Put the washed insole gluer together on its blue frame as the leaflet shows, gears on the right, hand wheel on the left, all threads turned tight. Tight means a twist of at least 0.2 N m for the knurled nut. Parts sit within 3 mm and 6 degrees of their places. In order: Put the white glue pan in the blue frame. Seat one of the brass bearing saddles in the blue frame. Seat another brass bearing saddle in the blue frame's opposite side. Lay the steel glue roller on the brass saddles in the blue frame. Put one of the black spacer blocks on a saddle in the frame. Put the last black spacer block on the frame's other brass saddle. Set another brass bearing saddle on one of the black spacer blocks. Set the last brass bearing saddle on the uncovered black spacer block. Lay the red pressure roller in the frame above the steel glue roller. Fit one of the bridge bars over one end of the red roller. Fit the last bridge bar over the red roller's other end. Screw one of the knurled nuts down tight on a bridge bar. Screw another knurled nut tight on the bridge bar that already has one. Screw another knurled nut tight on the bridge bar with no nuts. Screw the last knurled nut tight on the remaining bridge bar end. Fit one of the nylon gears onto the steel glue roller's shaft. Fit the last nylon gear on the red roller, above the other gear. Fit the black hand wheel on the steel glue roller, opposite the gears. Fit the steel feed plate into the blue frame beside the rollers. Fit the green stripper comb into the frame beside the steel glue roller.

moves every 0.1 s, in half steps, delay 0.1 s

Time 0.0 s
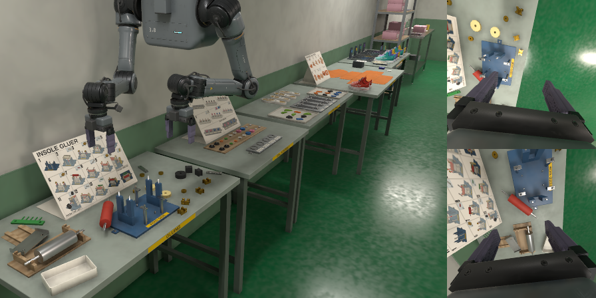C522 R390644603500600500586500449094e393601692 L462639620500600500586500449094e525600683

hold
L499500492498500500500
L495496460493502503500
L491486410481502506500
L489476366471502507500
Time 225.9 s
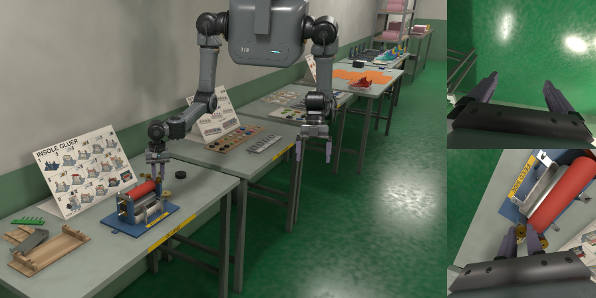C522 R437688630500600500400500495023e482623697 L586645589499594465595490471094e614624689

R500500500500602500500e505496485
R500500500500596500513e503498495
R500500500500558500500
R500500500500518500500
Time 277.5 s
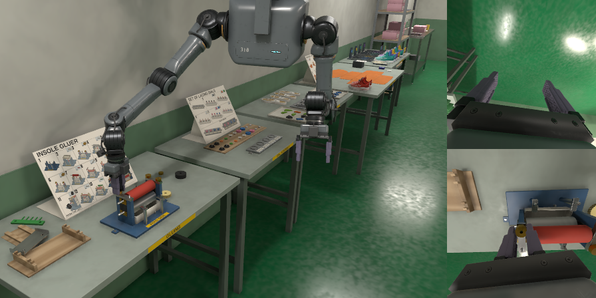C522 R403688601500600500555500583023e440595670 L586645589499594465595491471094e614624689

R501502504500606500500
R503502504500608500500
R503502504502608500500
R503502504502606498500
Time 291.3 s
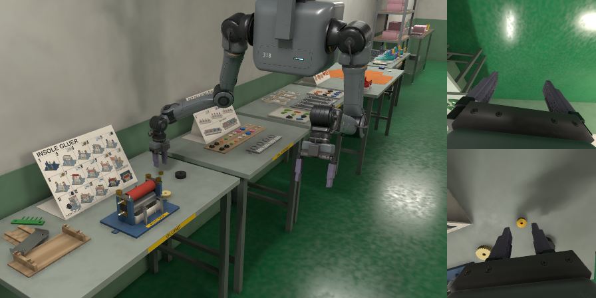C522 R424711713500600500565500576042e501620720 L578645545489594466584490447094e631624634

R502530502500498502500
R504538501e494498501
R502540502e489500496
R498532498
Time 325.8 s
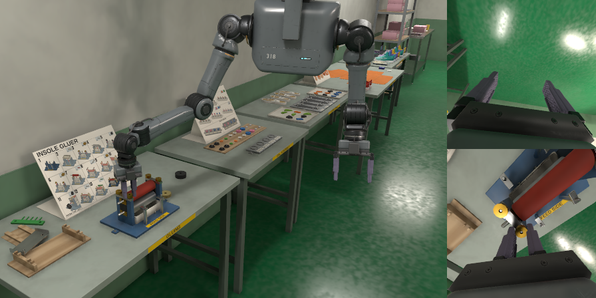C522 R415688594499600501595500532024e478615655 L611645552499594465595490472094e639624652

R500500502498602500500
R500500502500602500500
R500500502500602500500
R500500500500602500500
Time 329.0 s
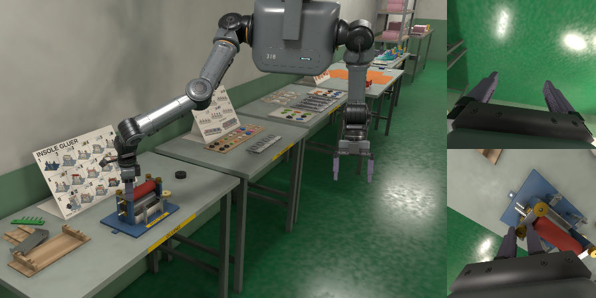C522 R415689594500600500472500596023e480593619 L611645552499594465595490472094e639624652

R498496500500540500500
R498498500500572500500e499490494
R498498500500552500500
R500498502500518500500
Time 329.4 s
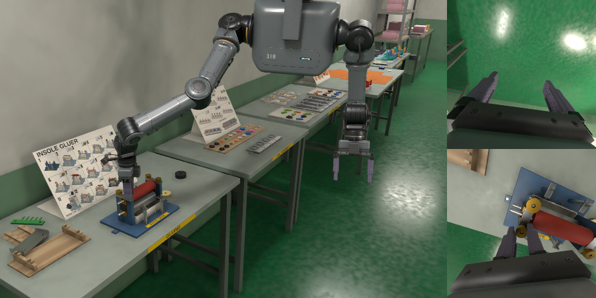C522 R415689594500600500505500600025e479592618 L611645552499594465595490472094e639624652

hold
hold
R500498500500502500512
hold
hold
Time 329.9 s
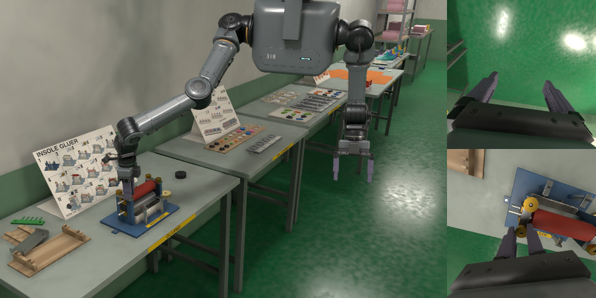C522 R415689594500600500507500600024e480592618 L611645552499594465595490472094e639624652

hold
R500496500
R500478500
R500460500
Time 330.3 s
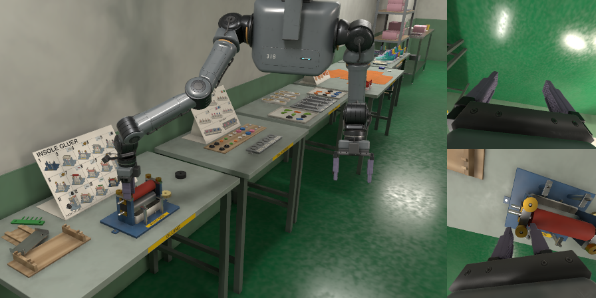C522 R415687594500600500507500600036e481591617 L611645552499594465595490472094e639624652

R500458498
R502466500
R502480500
R500494500
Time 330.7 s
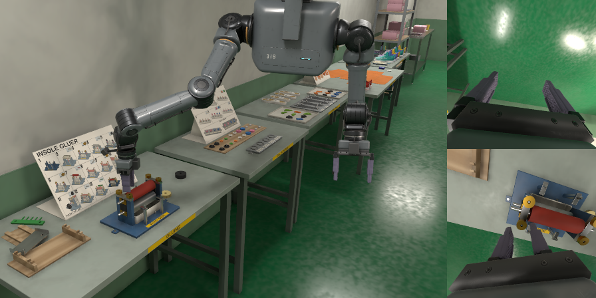C522 R415680594500600500507500600036e483590615 L611645552499594465595490472094e639624652

hold
hold
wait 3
R500502502
hold
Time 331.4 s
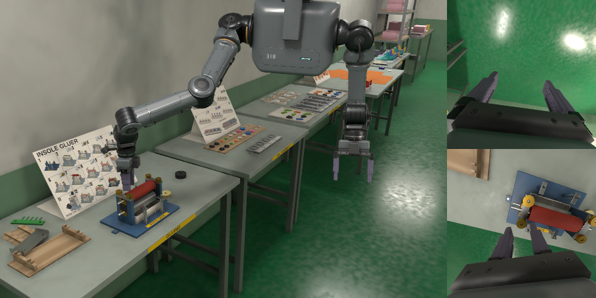C522 R415679594500600500507500600036e483590615 L611645552499594465595490472094e639624652

hold
hold
B497498500
B489493500
R498500502 B478487500
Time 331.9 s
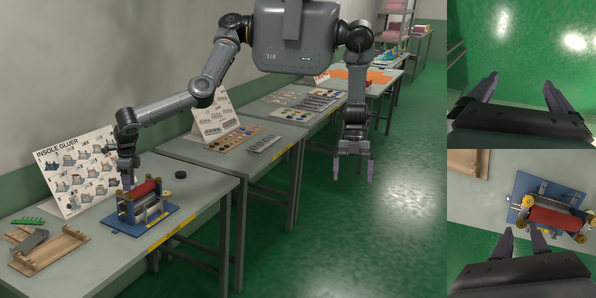C522 R415679594500600500507500600036e482590617 L611644553499594465595490472094e638624654

B467481499
B457475499
B452471500
B449469500
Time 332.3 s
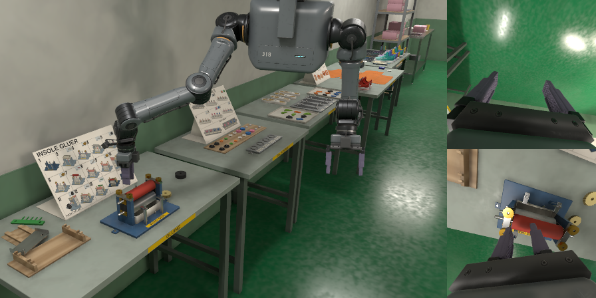C522 R410679613500600500507500600036e476590637 L606644571499594465595491471094e632624674

B449470500
B452472500
B458475500
B466479499
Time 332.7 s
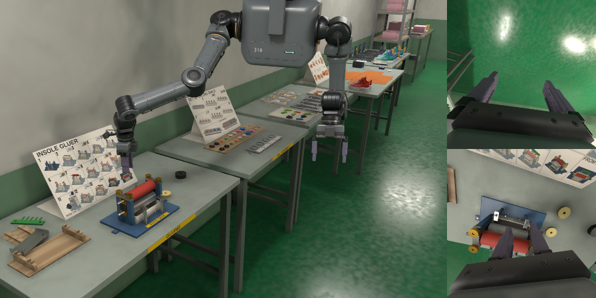C522 R403679638500600500507500600036e470590661 L599645596499594465595491471094e626624698

B476485499
B487493500
hold
hold
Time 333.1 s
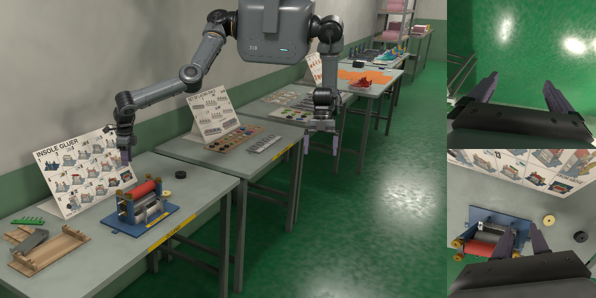C522 R400679649500600500507500600036e468590669 L596645606499594465595490471094e624624706

hold
hold
hold
hold
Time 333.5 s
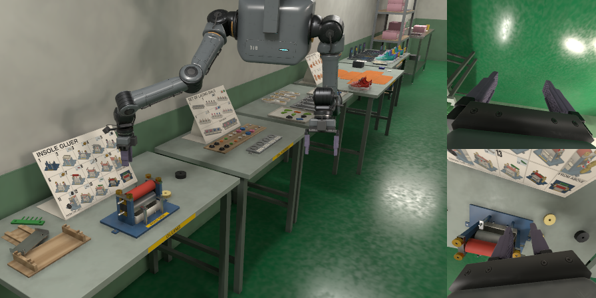C522 R401679648500600500507500600036e468590669 L596645605499594465595490471094e624624705

R503496504502482502530
R503492507504462501500
R508500511506438501500
R509510515508418500500
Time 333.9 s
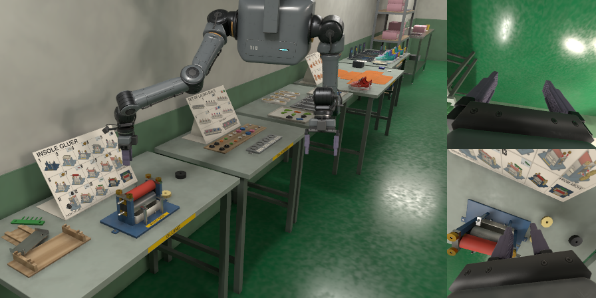C522 R401678649499600502487498599050e470592670 L596645605499594465595490471094e624624705

R512516518510408500500
R512516518510408500500
R511516516512408498500
R509518517513408495500
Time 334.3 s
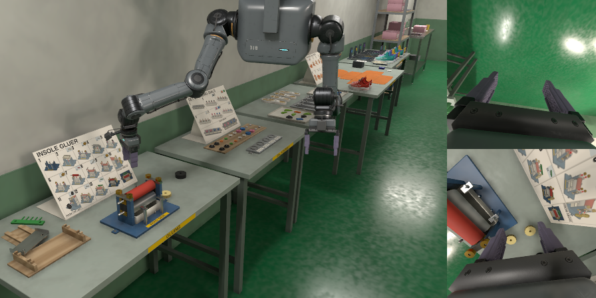C522 R404681653495600508426491567066e474598674 L596645605499594465595490471094e624624705

R509518517513408493500e509530529
R510518519513408493500
R512520518515408493500
R511520516515408491500
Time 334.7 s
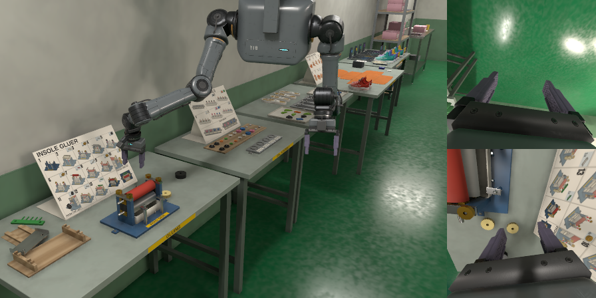C522 R405685656493599513401491510066e476603679 L596645605499594465595490471094e624624705

R509520517516410489500
R510518519518410486500
R510518519518410486500
R509518517518410486500
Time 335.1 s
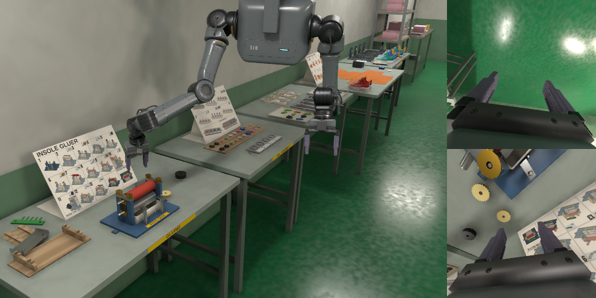C522 R408690660489597520423504436066e478609687 L596645605499594465595490471094e624624705

R511520516519412484500e498522535
R511520516521412482500
R510520519523412479500
R510518519523412479500
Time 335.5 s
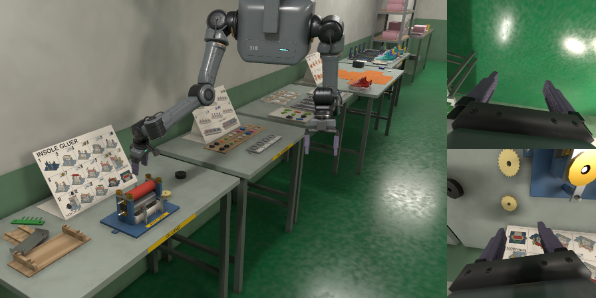C522 R410693664485596525474521406066e478613692 L596645605499594465595491471094e624624705

R509518517522412478500
R511520516522414476500
R511520516524414475500
R510520519526414475500
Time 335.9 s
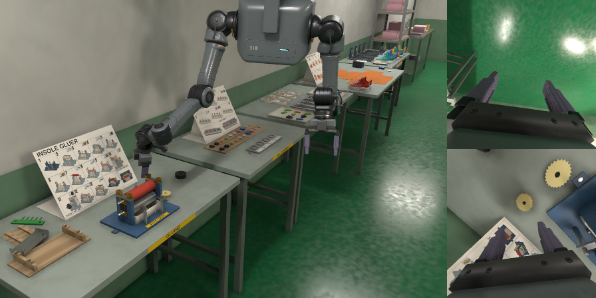C522 R413698668482593532550536422066e476617701 L596645605499594465595491471094e624624705

R510520519525416473500
R509520517525416471500
R511520516527416469500
R512522518527418469500
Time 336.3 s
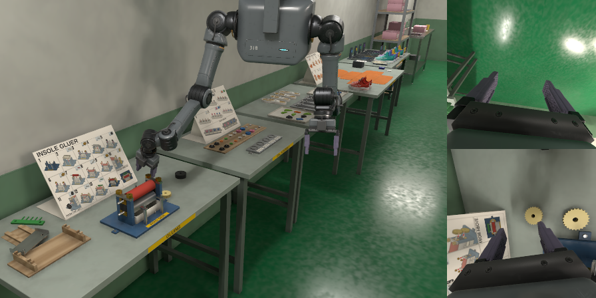C522 R415703672479590538593531478066e473619709 L596645605499594465595491471094e624624705

R511522516527420469500
R509524517527424469500
R506524511520444476500
R503520506512468486500
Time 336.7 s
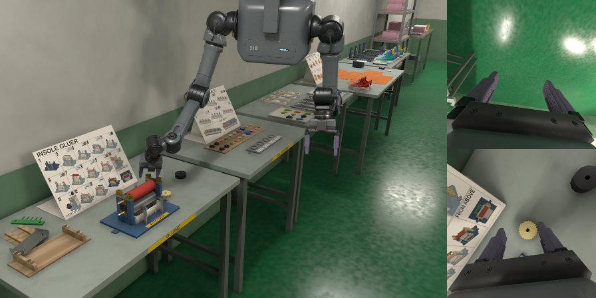C522 R417707675476587542594509534066e471620714 L596645606499594465595491471094e624624705

R502512502505484493500
R502506500502494498500
R500502500
hold
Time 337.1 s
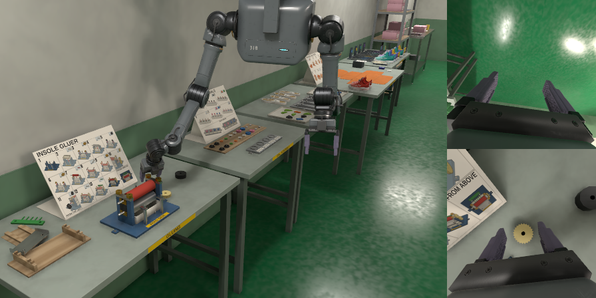C522 R418710676475586544587500549066e471620714 L596645606499594465595490471094e624624705

hold
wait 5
R502500500
hold
hold
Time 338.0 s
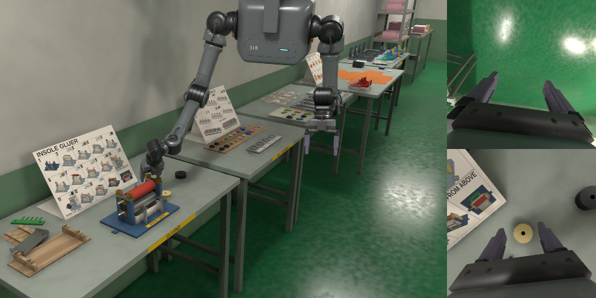C522 R418710676475587544587500549066e471620714 L596645605499594465595490471094e624624705

hold
R498516500
R498534500
R500540498
R500538498
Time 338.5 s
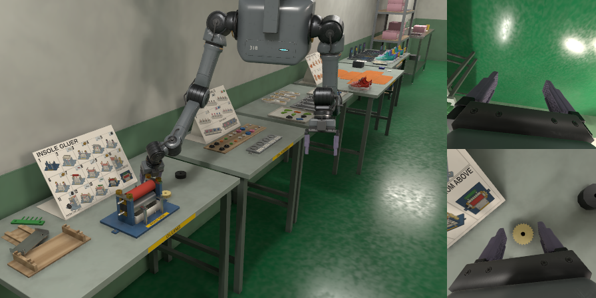C522 R418715676475586544587500549066e472619709 L596645605499594465595490471094e624624705

R500530500
R502522500
R500512500
R500504498
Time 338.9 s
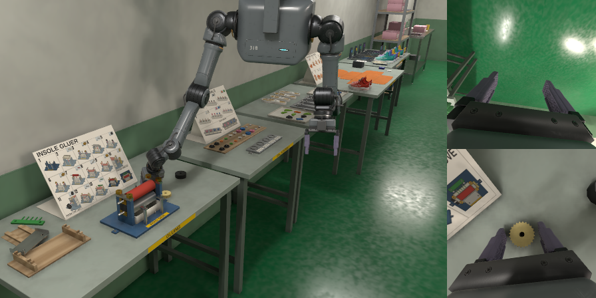C522 R418721676475586544587500549066e472617705 L596645605499594465595490471094e624624705

hold
R500500502500500500464
hold
hold
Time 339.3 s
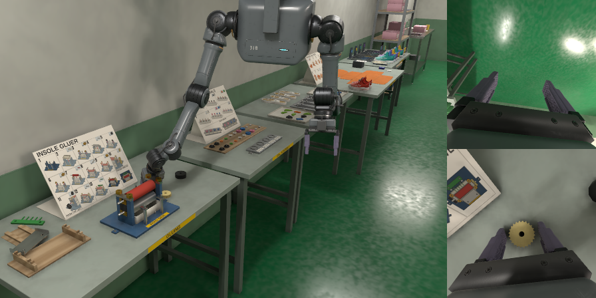C522 R418722676475587544587500549066e472617705 L596645605499594465595490471094e624624705

hold
hold
hold
hold
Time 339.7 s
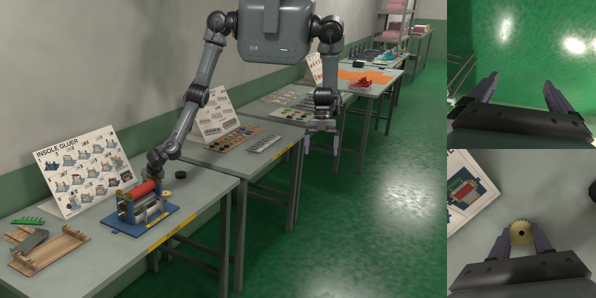C522 R418722676475586544587500549044e472617705 L596645605499594465595490471094e624624705

hold
R500478498
R500456498498500500500
R505452493489502508500
R510460486481506516500
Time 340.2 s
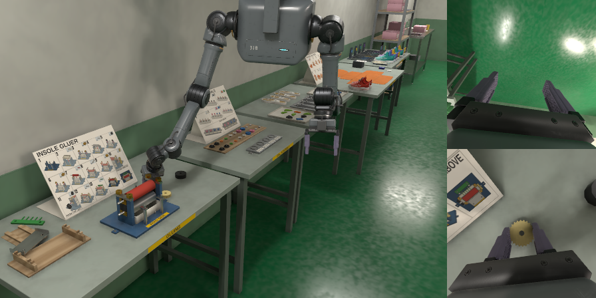C522 R417715675474587542587502549044e473620713 L596645605499594465595491471094e624624705

R518474474470508522500
R518484468460510528500
R520492468457512529500
R520496466454512527500
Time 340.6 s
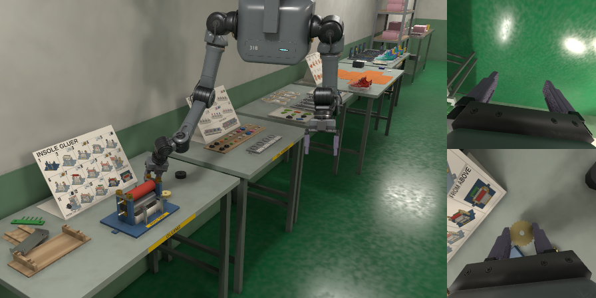C522 R421710670461589522588529539044e483624725 L596645605499594465595491471094e624624705

R520498464452512525500
R520500466449512522500
R522500465449510520500
R522498465448508518500
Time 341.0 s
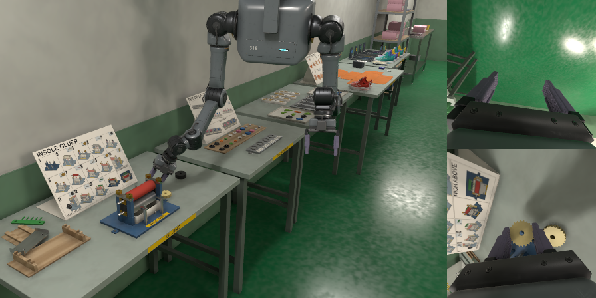C522 R426710662446584494583554515044e496625733 L596645605499594465595490471094e624624705

R524498465446508514500
R524498465445506510500
R524498465445504508500
R524498465445504508500
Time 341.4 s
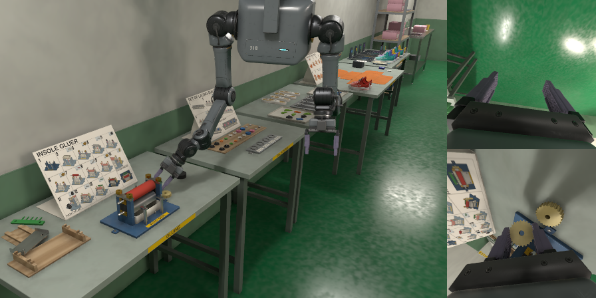C522 R430709655438572469577562489044e503625738 L596645605499594465595490471094e624624705

R526500467446502504500
R525500469447500502500
R518498476460498501500
R515498483474498501500
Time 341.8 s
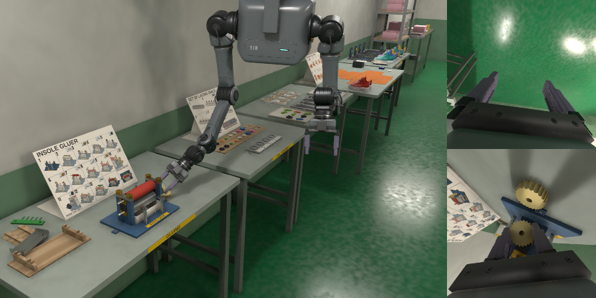C522 R436709647434549443574554460044e506624738 L596645606499594465595490471094e624624705

R508500490486498499500
R502500498494500499500
R498500500
hold
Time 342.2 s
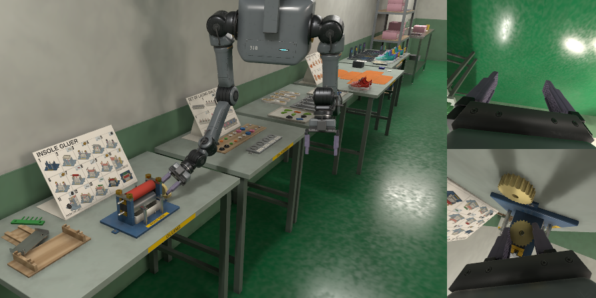C522 R437708646434543438574550456044e506624738 L596645606499594465595490471094e624624705

hold
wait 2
R500498498
R499496494
R496498491
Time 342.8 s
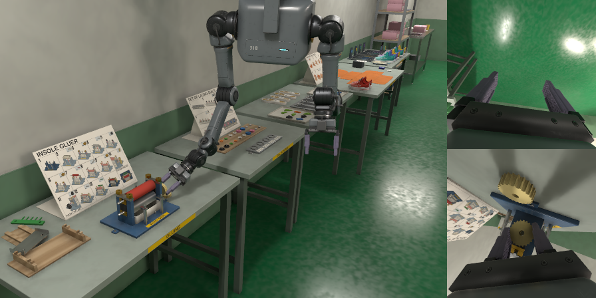C522 R437708645434543438575550456044e506624737 L596645606499594465595490471094e624624705

R494500491
R494500491
R494498491
R494498489
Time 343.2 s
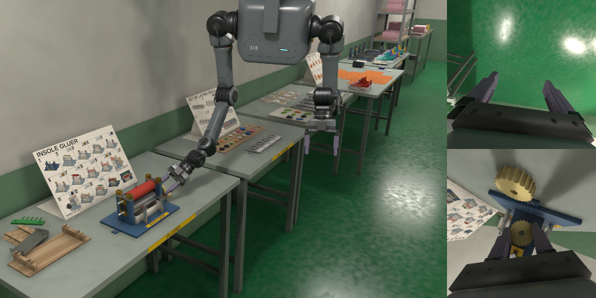C522 R436708643434543438574550456044e505625735 L596645605499594465595490471094e624624705

R494500489
R494500491
R494500491
R494500491
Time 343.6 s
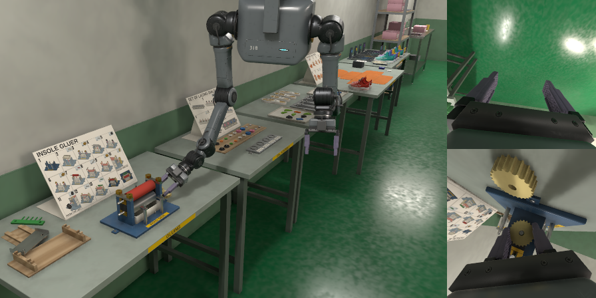C522 R434708641434543438574550456044e503625733 L596645606499594465595490471094e624624705

R494500491
R494500491
R494500489
R494498491
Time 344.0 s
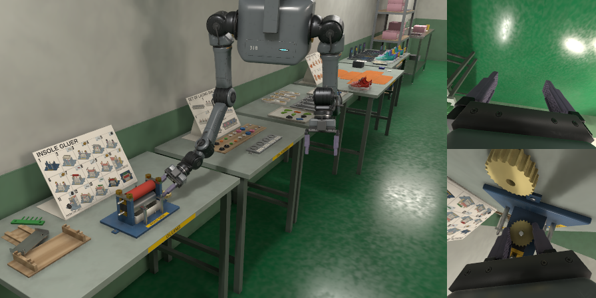C522 R433708639434543438574550456044e502625731 L596645606499594465595490471094e624624705

R497498494
R500500498
hold
hold
R500500498500500500513
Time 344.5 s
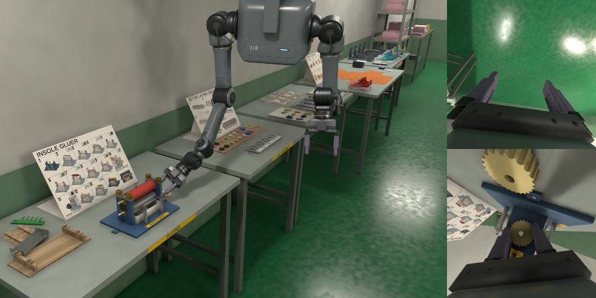C522 R433708638434543438574550456044e502625731 L596645606499594465595490471094e624624705

hold
hold
hold
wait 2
R508496509
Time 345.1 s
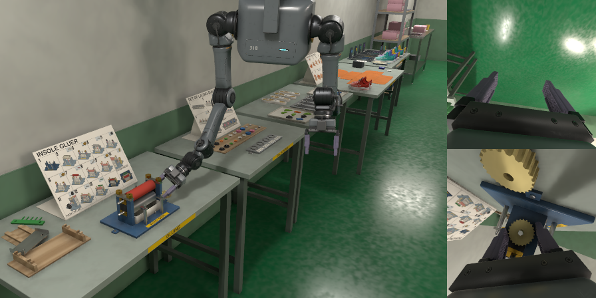C522 R433708638434543438574550456057e502625731 L596645605499594465595490471094e624624705

R520488521
R527484525
R523484524
R515488515
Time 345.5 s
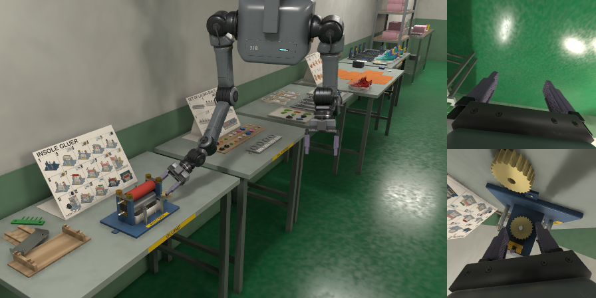C522 R437705643434544438575550456057e507624738 L596645606499594465595490471094e624624705

hold
hold
hold
R500500500
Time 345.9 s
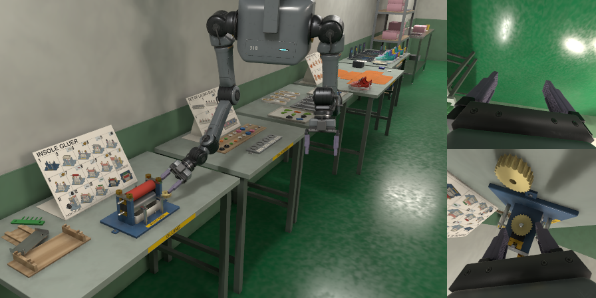C522 R438704643434543438574550456057e507624739 L596645605499594465595491471094e624624705

R500496500e504494499 L500496500
R500482500e504482499 L500484500e500482500
R500466500e502466500 L500466500e500468500
R500456500e501458504 L500454500e500460498
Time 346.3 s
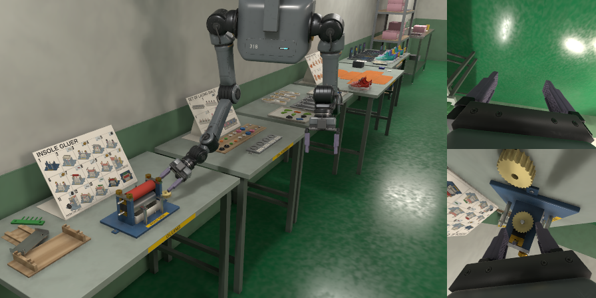C522 R438700643434543438574550456057e508620739 L596640606499594465595490471094e624621705

R500450500e503458507 L500450500e499460496
R500456500e503460504 L500456500e500462498
R500460500e500460502 L500460500e500462500
R500464500e500460498 L500464500e500460502
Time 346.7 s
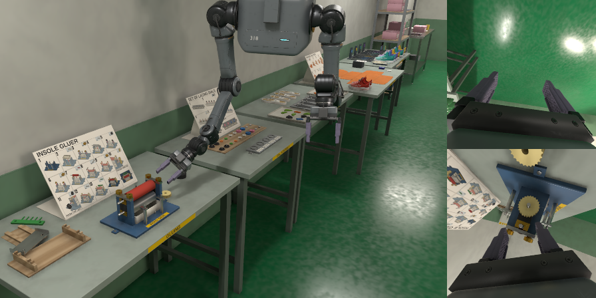C522 R438690643434543438575550456057e509611740 L596630605499594465595490471094e624612705

R500476500e497462493 L500476500e501460506
Re497480493
hold
hold
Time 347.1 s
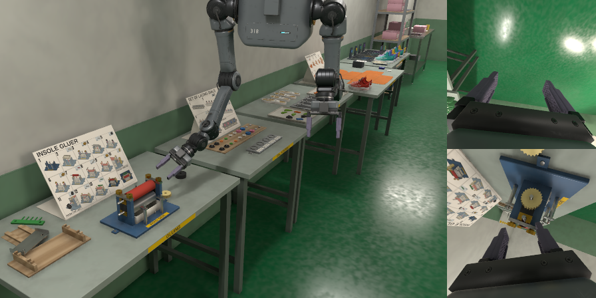C522 R438687643434543438574550456057e508606738 L596627606499594465595490471094e624607706

R500496500
R500498500
L500498500
R497496496500496502500
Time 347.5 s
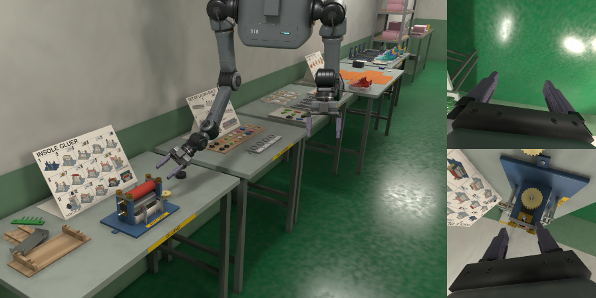C522 R438687643434543438574550456057e508607739 L596627606499594465595490471094e624607706

R494488489501492506500
R488482480500488510500
R484474468501482514500
R480464461501476518500
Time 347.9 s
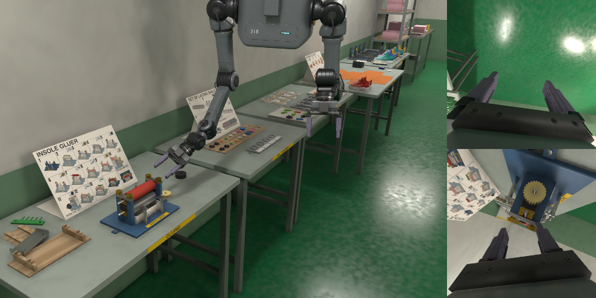C522 R436683639437539433574556463057e503607740 L596627605499594465595490471094e624607706

R481456455502470522500
R485450450503464528500e447500510
R490444445506460531500
R496442446507456535500
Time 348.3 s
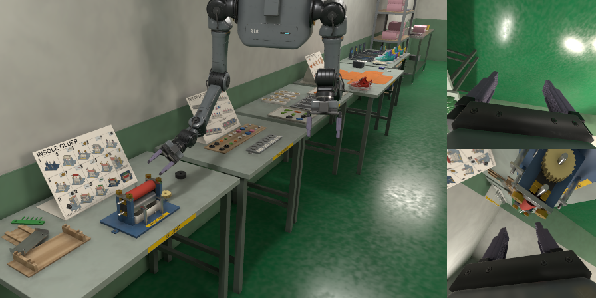C522 R433674630448531420570569481057e495607741 L596627605499594465595491471094e624607706

R505444450507452539500
R514448457508448543500e417486515
R525450461508444545500e415480514
R535450461511444547500e410472507
